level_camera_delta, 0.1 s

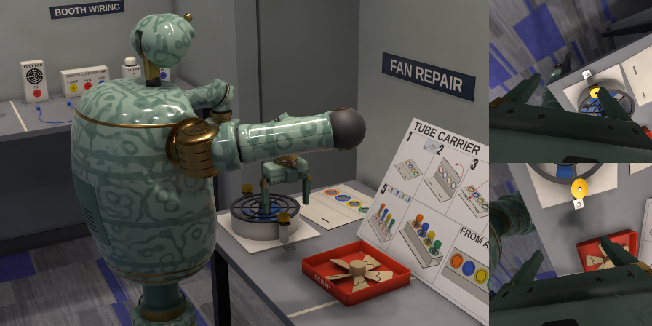R 81 737 1613, -1 100 0, 91 1 41, 110. L -97 736 2008, 0 100 1, 96 0 -28, 110. Base. Camera 911, -1 36 93, 100 4 0

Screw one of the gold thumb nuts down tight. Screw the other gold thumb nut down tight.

done
